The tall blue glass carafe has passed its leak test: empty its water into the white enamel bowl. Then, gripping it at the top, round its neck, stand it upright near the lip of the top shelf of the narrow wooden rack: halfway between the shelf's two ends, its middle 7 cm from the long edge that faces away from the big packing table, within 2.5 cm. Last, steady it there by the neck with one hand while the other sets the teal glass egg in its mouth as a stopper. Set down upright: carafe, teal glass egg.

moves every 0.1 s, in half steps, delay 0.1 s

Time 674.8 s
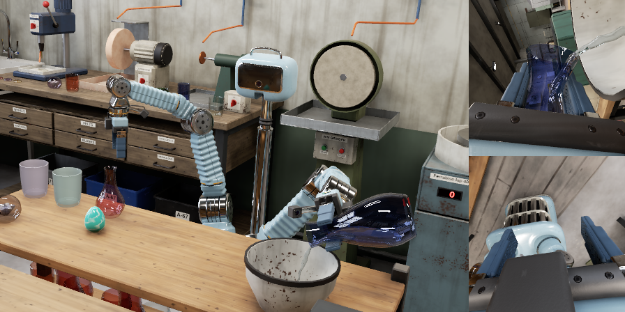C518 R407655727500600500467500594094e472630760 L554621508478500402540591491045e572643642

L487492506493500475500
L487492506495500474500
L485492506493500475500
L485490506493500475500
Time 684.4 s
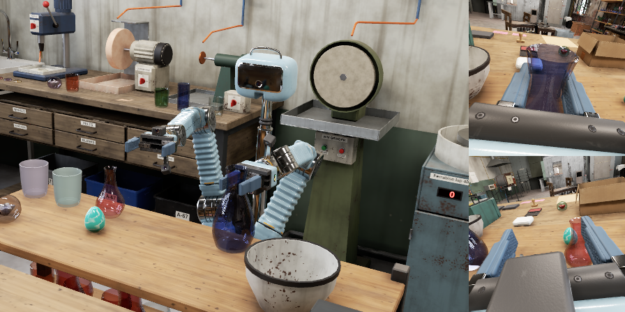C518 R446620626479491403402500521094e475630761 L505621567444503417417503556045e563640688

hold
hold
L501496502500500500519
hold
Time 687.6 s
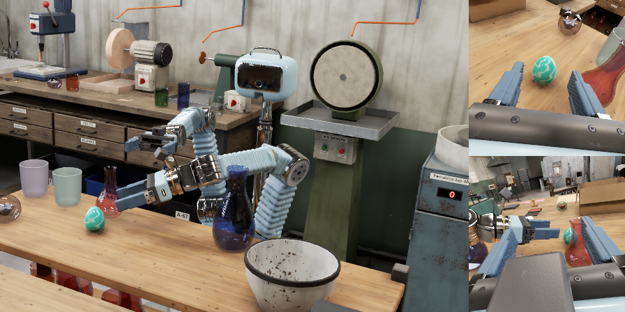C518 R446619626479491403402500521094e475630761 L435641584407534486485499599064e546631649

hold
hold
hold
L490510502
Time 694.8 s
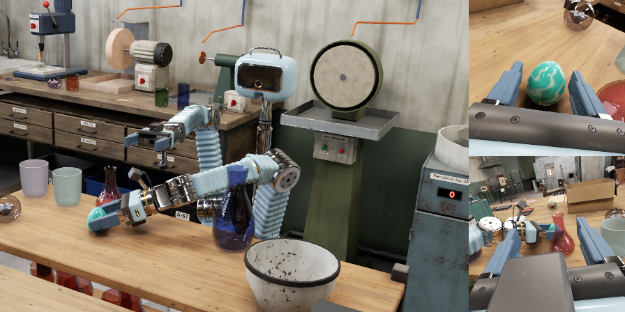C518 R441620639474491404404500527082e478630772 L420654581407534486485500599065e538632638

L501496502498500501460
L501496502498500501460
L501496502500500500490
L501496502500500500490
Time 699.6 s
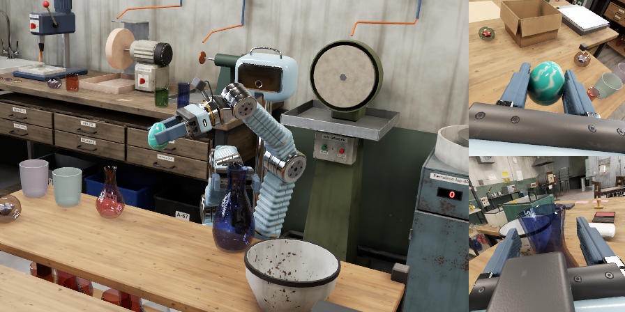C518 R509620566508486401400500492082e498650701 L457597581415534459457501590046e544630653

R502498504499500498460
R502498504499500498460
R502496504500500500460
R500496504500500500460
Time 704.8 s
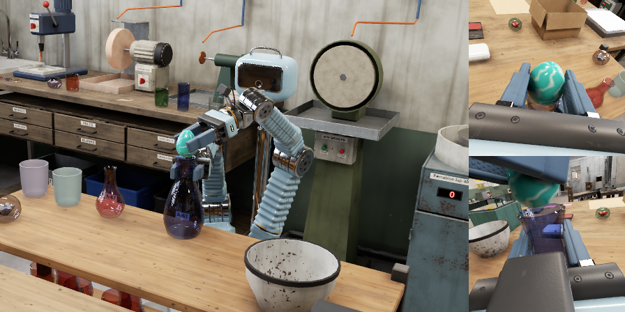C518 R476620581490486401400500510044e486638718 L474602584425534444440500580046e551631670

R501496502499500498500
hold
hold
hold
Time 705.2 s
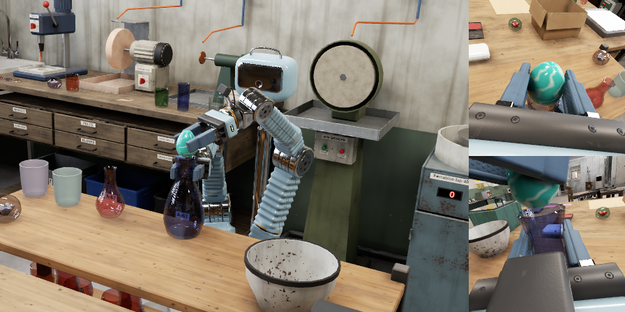C518 R476620581490486401400500510044e486638718 L474602584425534444440500580046e551631670

L499500503
L499504503
L499508503
L499508503
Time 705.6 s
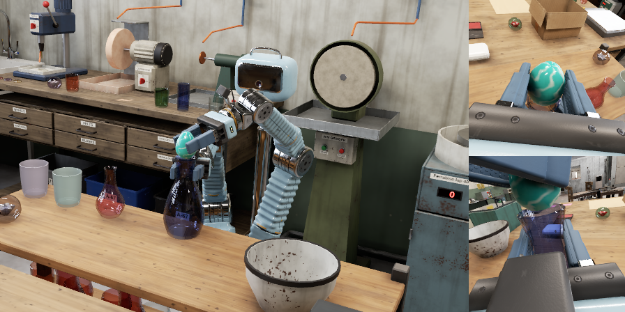C518 R476620581490486401400500510044e486638718 L474603584425534444440500580046e551631670

L499508503
L502506504
hold
R503496503 L501502502
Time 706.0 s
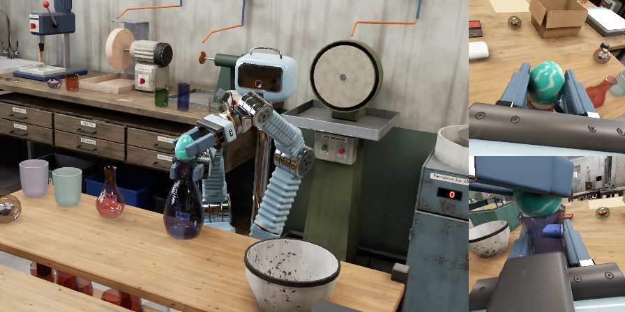C518 R476620581490486401400500510044e486638718 L474605584425534444440500580046e552632671

L501504502
L501506502
L500506500
hold
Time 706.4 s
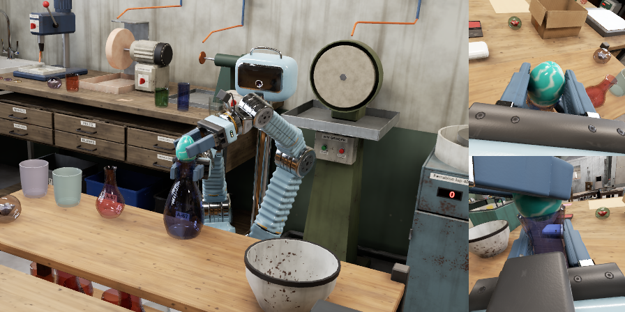C518 R476620581490486402400500510044e486638718 L474605584425534443440500580046e553632672

R501496502500500500500 L501496502500500500500
hold
hold
hold
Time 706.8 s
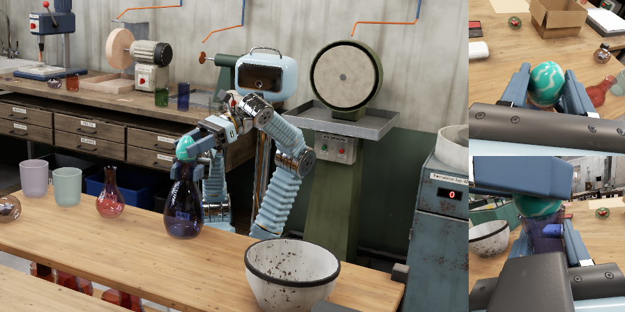C518 R477620580490486401400499510044e487638718 L474605584425534443440500580046e553632672

hold
L501496502500500500524
hold
hold
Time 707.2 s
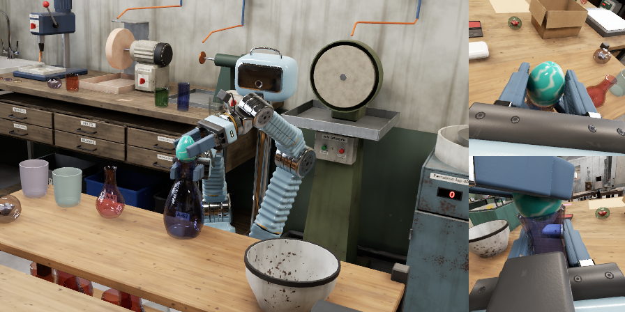C518 R477620581490486401400499510044e487638718 L474605584425534443440500580056e553632672

hold
hold
hold
R501496502500500500536
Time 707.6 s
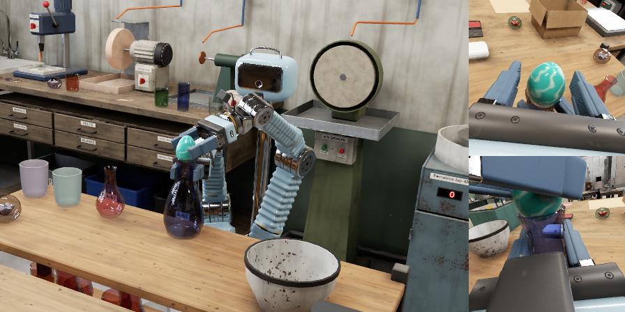C518 R477620581490486401400499510044e486638718 L474605584425534443440500580070e553632672

hold
hold
R501498502
hold
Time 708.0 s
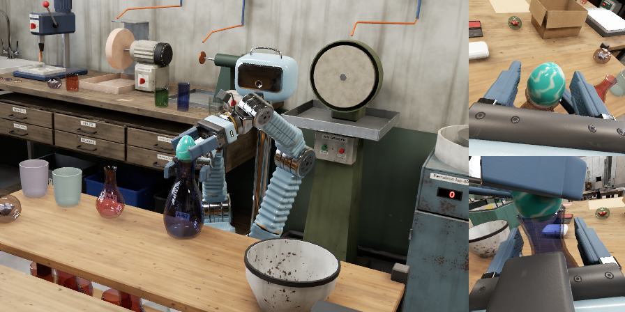C518 R476620580490486401400499510080e487638718 L474605584425534443440500580070e553632672

hold
R501498513 L508496509
R503502533 L527494523
R504504561 L551492539
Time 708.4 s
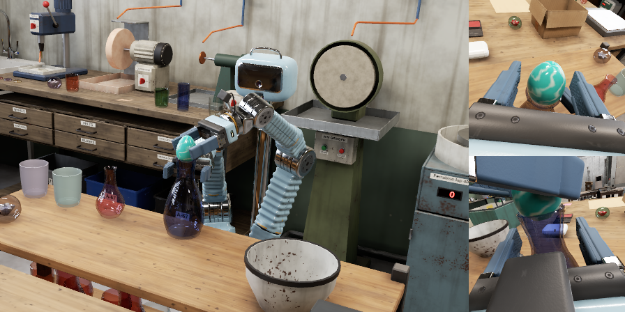C518 R476620581490486401400499510080e486638718 L475605585425534443440500580070e553632672

R507506586 L573490549
R504508601 L582492550
R497510606 L581496541
R492508599 L570500531
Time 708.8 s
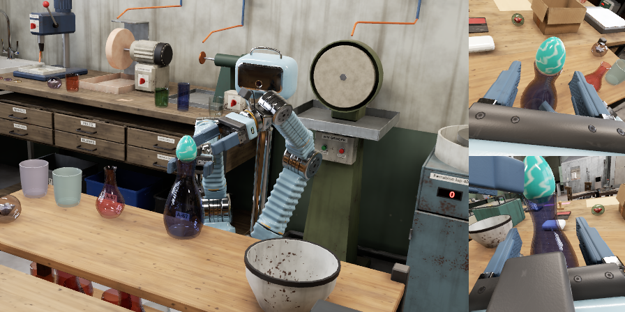C518 R477623601490485402400499510080e484630739 L491604594425533443440500580070e561637682

R490506587 L556500519
R489504570 L538500512
R491504554
R492502538
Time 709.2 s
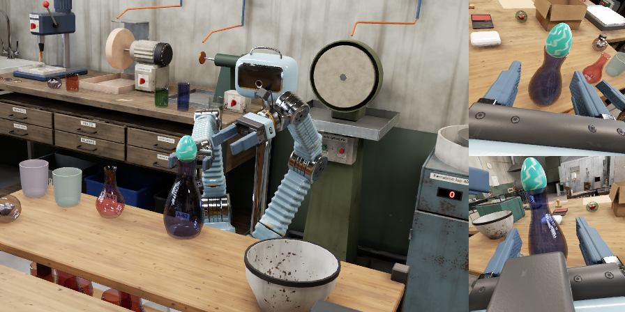C518 R475624615490485402400499510080e482629753 L499605597425533444440500580070e565639684

hold
hold
hold
hold
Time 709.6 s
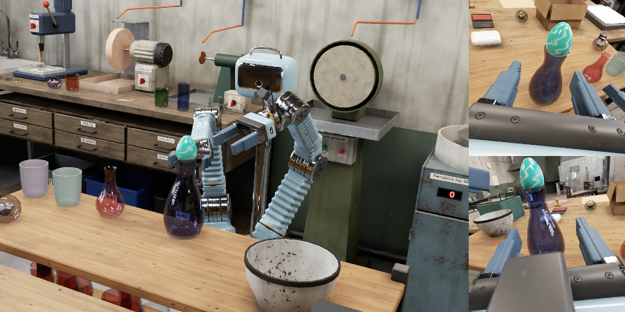C518 R475625617490486401400499510080e482628755 L499605597425534443440500580070e565639684

hold
hold
hold
L501498502
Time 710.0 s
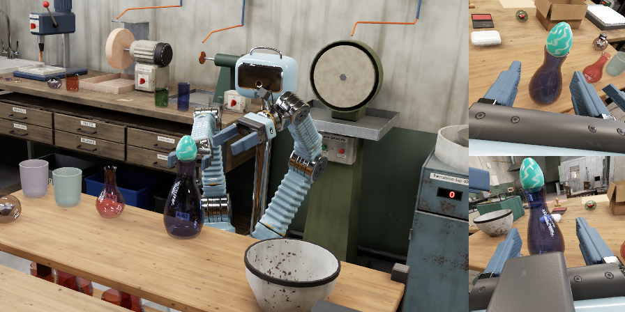C518 R475625617490486401400499510080e482628755 L499605597425534443440500580070e565639684

hold
hold
hold
hold
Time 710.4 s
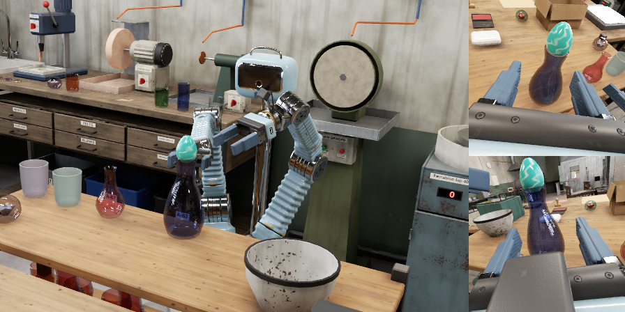C518 R475625617490486401400499510080e482628755 L499605596425534443440500580070e565639684

hold
hold
hold
hold
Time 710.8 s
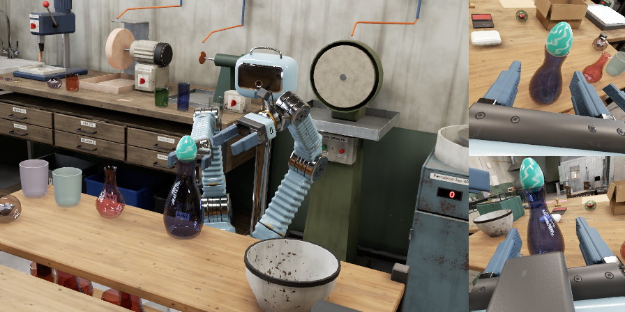C518 R475625617490486401400499510080e482628755 L499605596425534443440500580070e565639684

hold
hold
hold
hold
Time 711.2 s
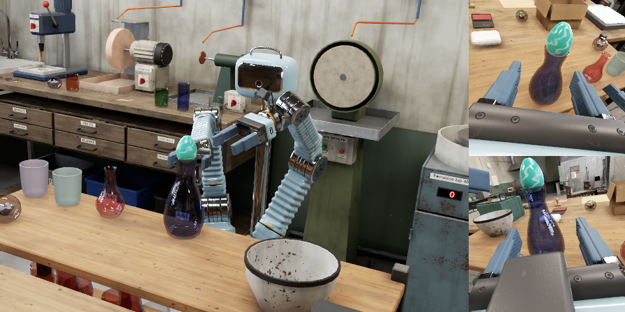C518 R475625617490486401400499510080e482628755 L499605596425534443440500580070e565639684

hold
hold
hold
hold
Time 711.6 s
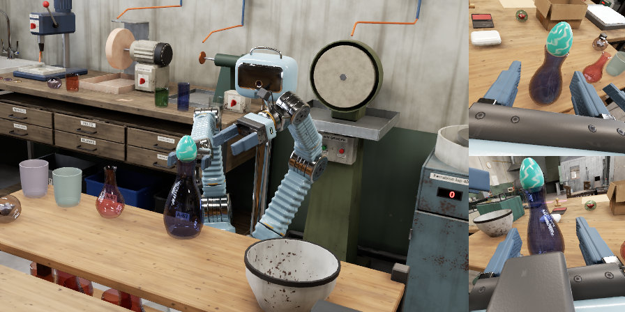C518 R475625617490486401400499510080e482628755 L499605596425534443440500580070e565639684

done
